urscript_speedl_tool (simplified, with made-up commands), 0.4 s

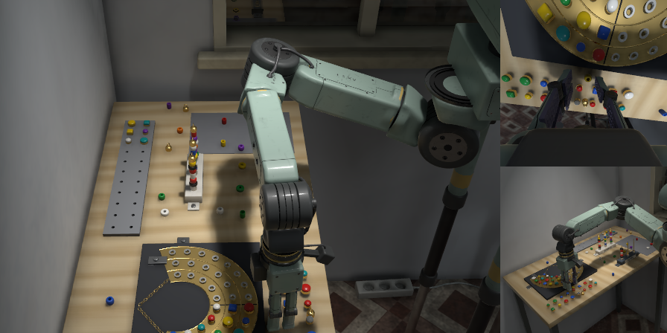R 62 893 668, 0 100 0, -19 0 98, 39. Camera 1731, 1 65 76, 100 -2 0

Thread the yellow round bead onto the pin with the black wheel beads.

speedl(in_tool([0.000, 0.000, 0.036, 0.00, 0.00, 0.00]), a=5)
rq_move(172)
